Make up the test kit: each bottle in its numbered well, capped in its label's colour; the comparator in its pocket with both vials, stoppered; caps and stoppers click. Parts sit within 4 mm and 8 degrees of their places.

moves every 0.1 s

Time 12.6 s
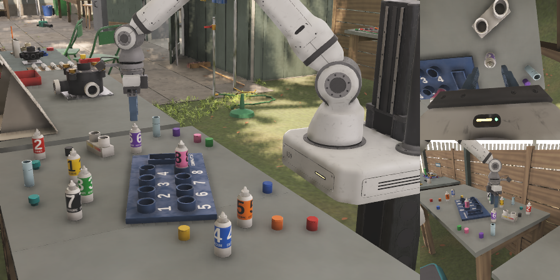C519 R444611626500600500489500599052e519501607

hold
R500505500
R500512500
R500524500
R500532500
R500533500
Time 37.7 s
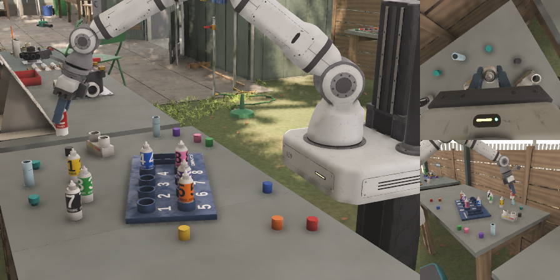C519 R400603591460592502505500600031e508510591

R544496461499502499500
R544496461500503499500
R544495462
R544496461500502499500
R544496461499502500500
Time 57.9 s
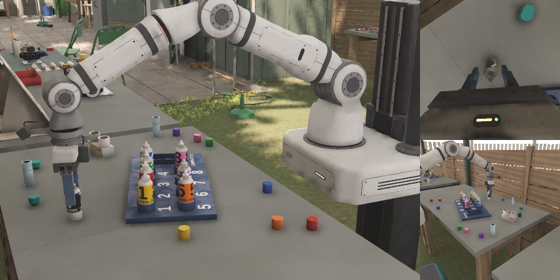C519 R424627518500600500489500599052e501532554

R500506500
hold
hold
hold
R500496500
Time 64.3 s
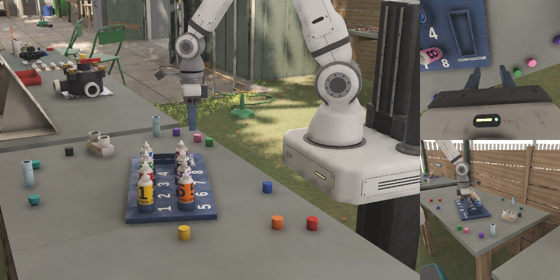C519 R486617618500600499490501599044e543485601

R504520556
R504520556
R504519555
R504518551
R503514539
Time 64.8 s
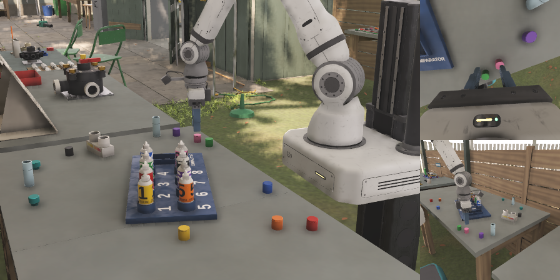C519 R489626645500600500490501599044e537491617

R501509525
R500504511
R500502504
hold
hold
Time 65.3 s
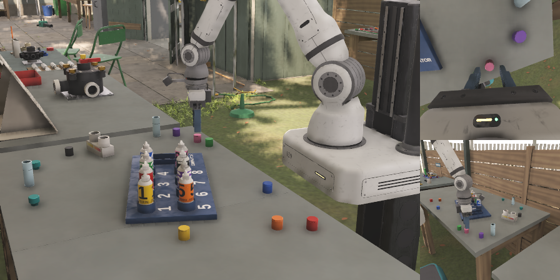C519 R489628650500600500490500599044e535494621

R501505499
R501511499
R501517500
R500520500500500501468
R500516500
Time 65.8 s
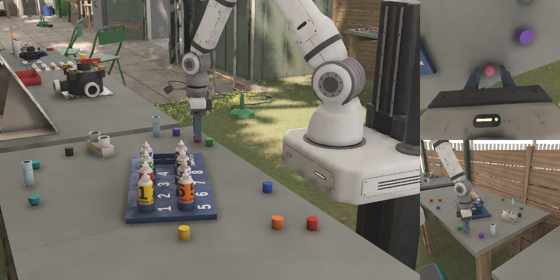C519 R489635650500600500490500599044e532497623

R500510500
hold
hold
hold
R500499500
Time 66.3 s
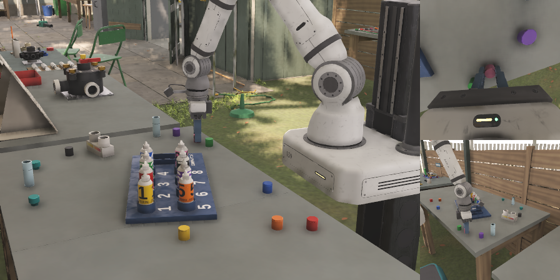C519 R489637650499600500490500599023e530498624

R500493499
R500486496
R499477484
R497472471
R495471459
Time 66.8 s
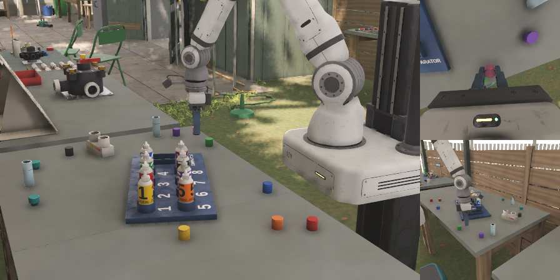C519 R488627641499600501490499599023e535493618

R494474453
R494478449
R494479448
R494481448
R494481448
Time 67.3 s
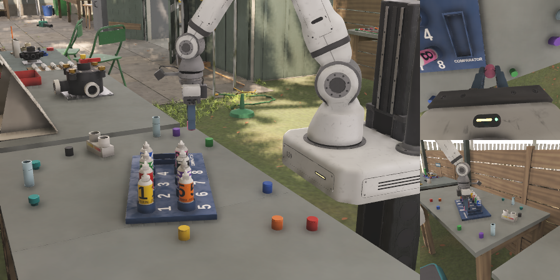C519 R485616615499600501490499599023e543485602

R493482448
R493482447
R493484447
R493485447
R494489449
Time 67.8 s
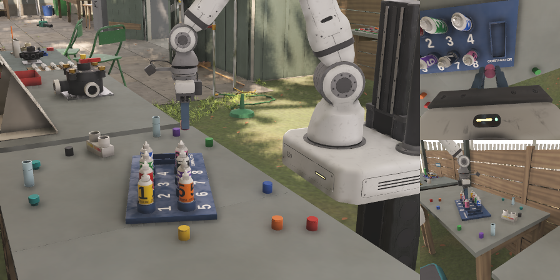C519 R482607588499600501490499599023e548483591

R494494453
R495502466
R497507481
R499507493
hold
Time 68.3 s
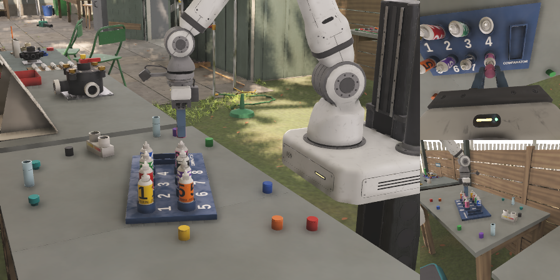C519 R481608576499600500490500599023e546483586

hold
hold
R500504500
R500508499500499499500
R500510499
R499511500
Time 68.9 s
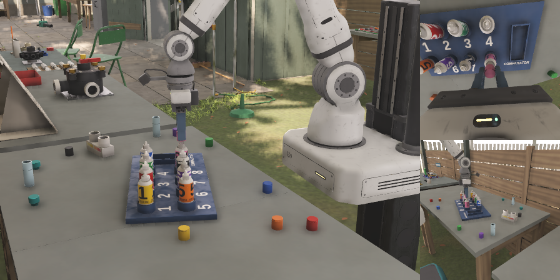C519 R481611575500600500489500599023e544484585

R500511500
R500511500
R500511500
R500511500
R501510500
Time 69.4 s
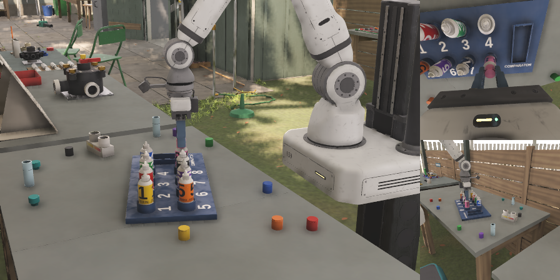C519 R481615576500600500489500599023e541486585

R501511500
R500512500
hold
hold
hold
R501506500
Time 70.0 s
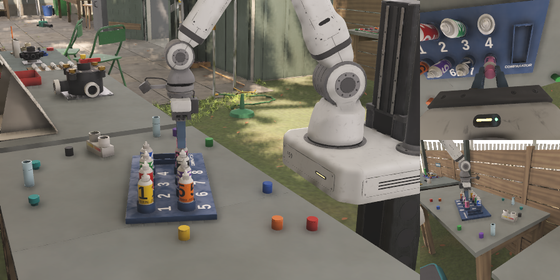C519 R480616576499600500489500599023e540486585

R501502500500500499513
R501501499
R501500499
R500499500
R499497501
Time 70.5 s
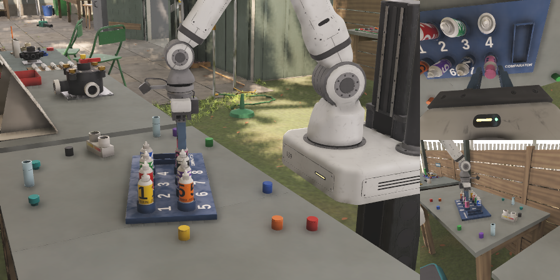C519 R481616575500600500489500599036e540486585

R500493500
R500486501500500500508
R502475505
R504469513
R508475527
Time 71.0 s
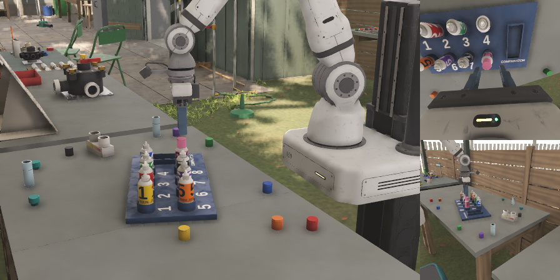C519 R482605579500600500489500599044e548483586

R512489541
R513503548
R514512550
R514519549
R514522549
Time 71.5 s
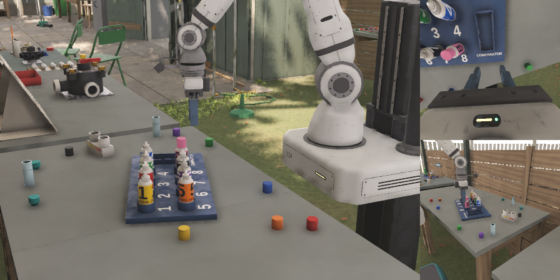C519 R488609604500600499489501599044e551482595

R513524548
R513525548
R513525548
R513525547
R513525544
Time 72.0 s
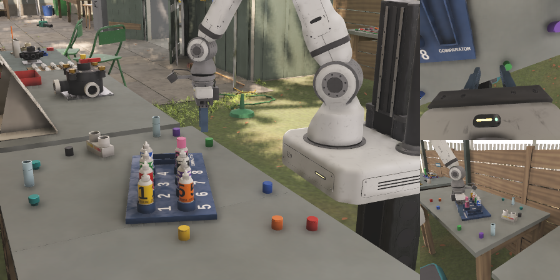C519 R495621628500600499489501599044e544485606

R512523541
R508517531
R505510520
R502504509
hold
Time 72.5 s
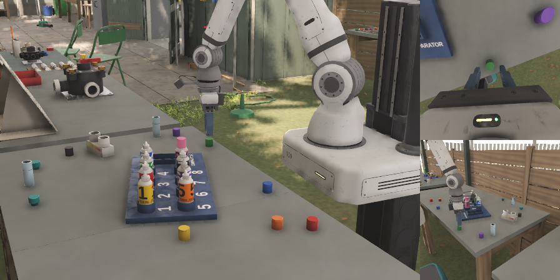C519 R498628640500600500489500599044e540489616

R500501500500500501500
hold
hold
R500505500
R500511499
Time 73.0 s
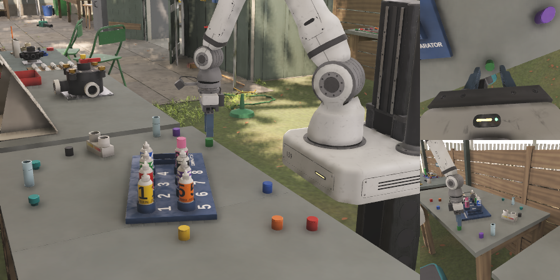C519 R498629640500600500489500599044e540490616

R501517499500501499500
R500520499500501500468
R500517500500500500500
R500510500
hold
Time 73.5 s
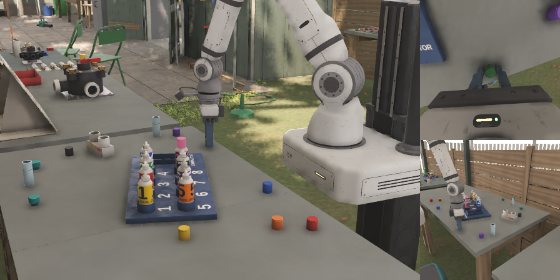C519 R498637639500600500489500599026e534494619

hold
R500500500
R500499500
R500492499
R498484496
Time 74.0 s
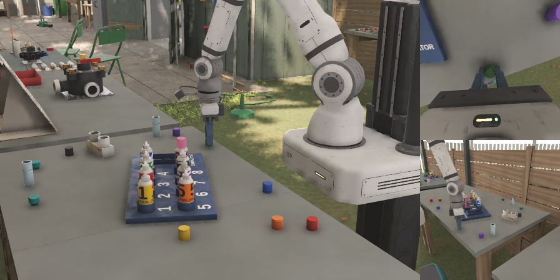C519 R498635639500600500489500599023e534493619

R492476483
R485471469
R480471457
R478474452
R477478451
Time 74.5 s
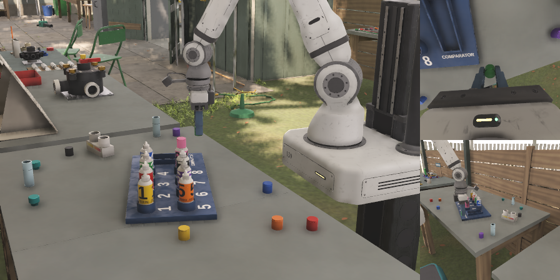C519 R490621620500600501489499599023e541487606

R476480450
R476481449
R475482448
R476483448
R476483449
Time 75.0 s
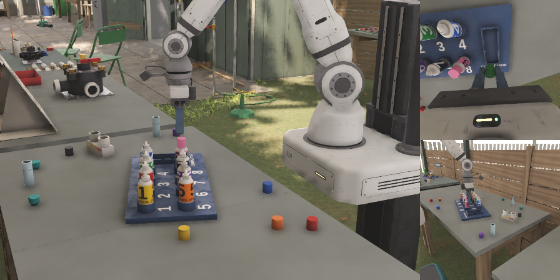C519 R477612594500600500489500599023e542485593

R475482449
R475483448
R475485448
R475487448
R476495450
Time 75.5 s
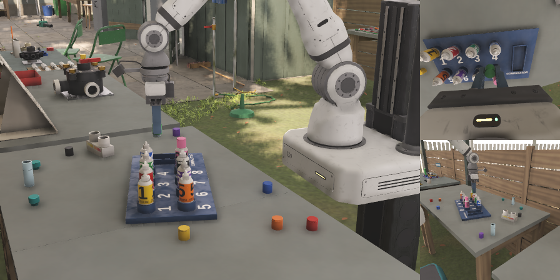C519 R465604567500600500490500599023e538487583

R478503454
R485511469
R493514485500500500500
R499510497
R500504500
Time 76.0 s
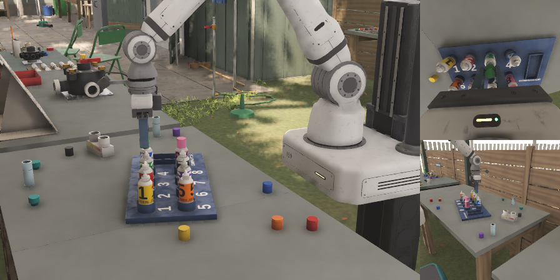C519 R460608556500600500489500599023e531492576

hold
hold
R501503500
R502507500
R502510500
R501512501
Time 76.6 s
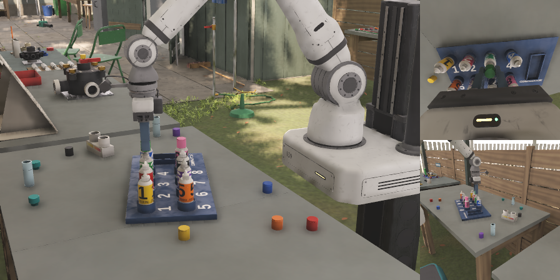C519 R460611556500600500489500599023e530493576

R500512501
R500511500
R500511500
R500511500
R500512500
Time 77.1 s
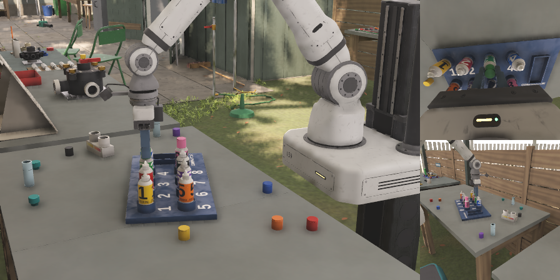C519 R460615556500600500489500599023e527495575

R500514500
hold
hold
hold
R501506500
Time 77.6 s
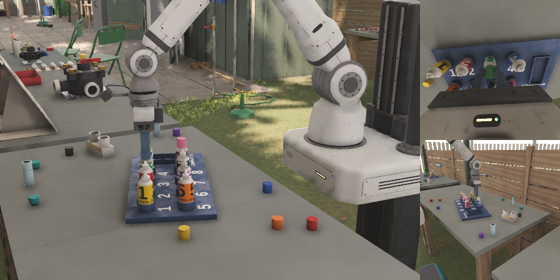C519 R460616556499600500489500599023e527495575

R501502500500500499513
R501500500
hold
hold
R500498500
R500493500
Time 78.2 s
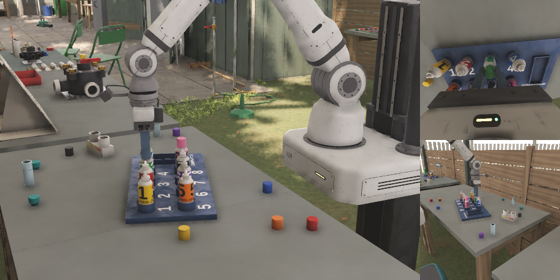C519 R460616556500600500489500599023e527495575

R500485500
R498478502
R493475507500500500508
R483482518
R472494528500500501500
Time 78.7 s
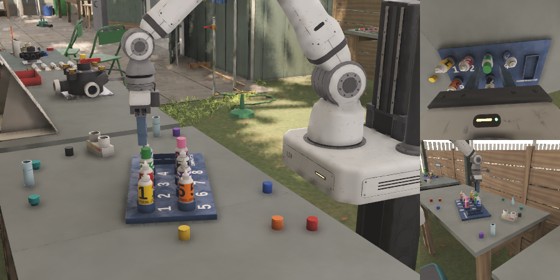C519 R457606559500600500489500599044e530493578

R464504535
R462509538500500501500
R462512539500500502500
R462514539
R462515538500500502500
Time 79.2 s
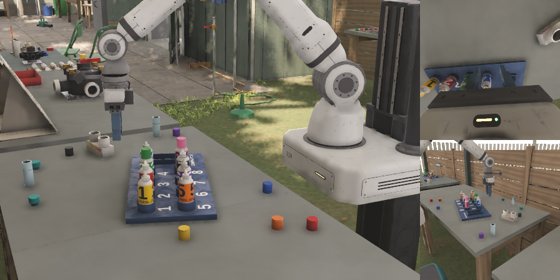C519 R440610576498600500489500599044e517501585

R462515537500500502500
R462515537500500502500
R462515538500500502500
R462516538500500502500
R462515538500500503500
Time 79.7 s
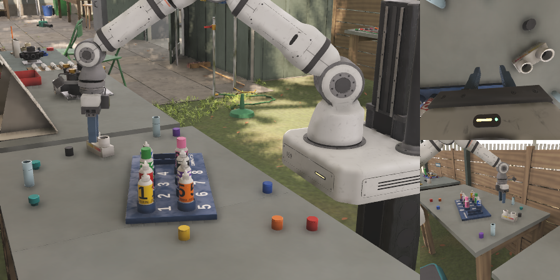C519 R418619598496600499489501599044e503516595

R463515538
R463515537500500502500
R464515535
R467513533500500502500
R475510525
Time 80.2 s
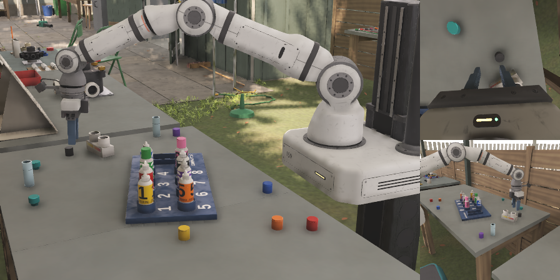C519 R399626616493600499489501599044e491539604

R484506516
R493502507
R498500502
hold
hold
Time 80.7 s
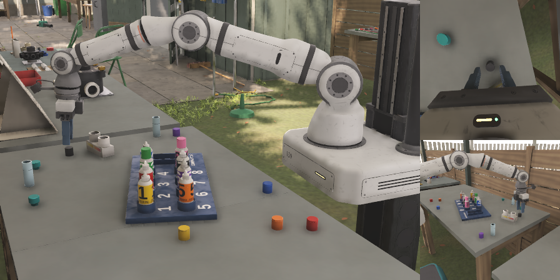C519 R395628620492600499489500599044e489546607

R500505500
R500511500
R500518500
R500521500500500500468
R501517501
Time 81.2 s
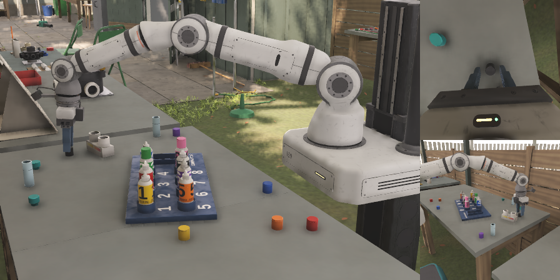C519 R395634620492600499489500599042e488549607

R500509501
R500503500
hold
hold
R501500500
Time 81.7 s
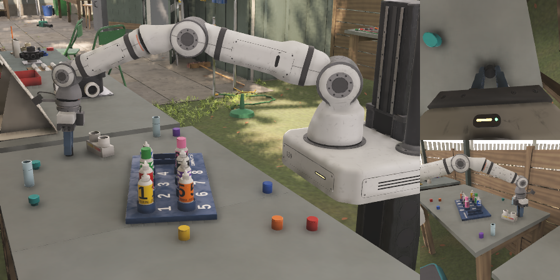C519 R395637620492600499489500599023e487550607

R501494500
R502485499
R509472493
R519464486
R530464478
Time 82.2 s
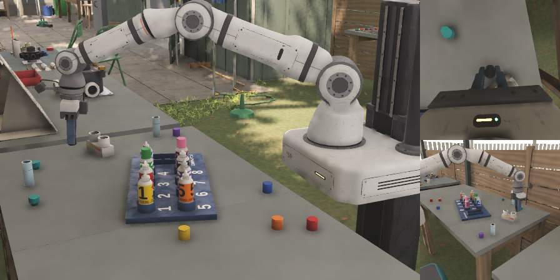C519 R400625617492600499489500599023e491539605

R537469474
R541476470
R543480469
R545484468
R545486468
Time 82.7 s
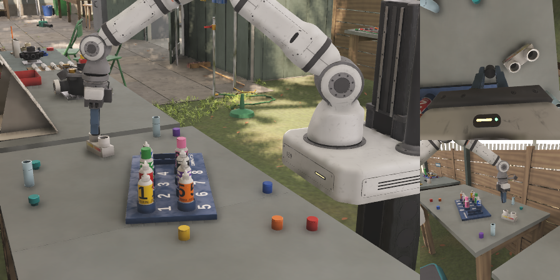C519 R422614601492600499489500599023e506512597

R545487467
R545488467
R545488467
R545488468
R545488468
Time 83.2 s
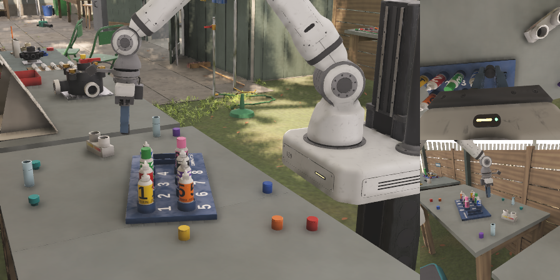C519 R445608584492600499489500599023e524496589

R545488468
R545488468
R545489467
R545491467
R545494467500500499500
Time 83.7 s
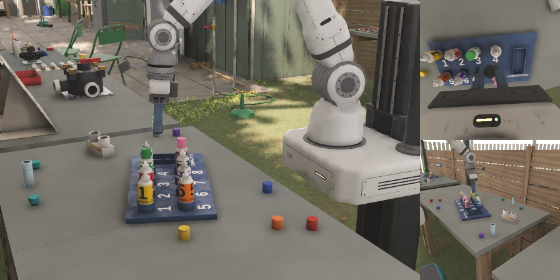C519 R468603568492600499489500599023e542485583

R542502470
R537510473
R524515482
R512515492
R503510498
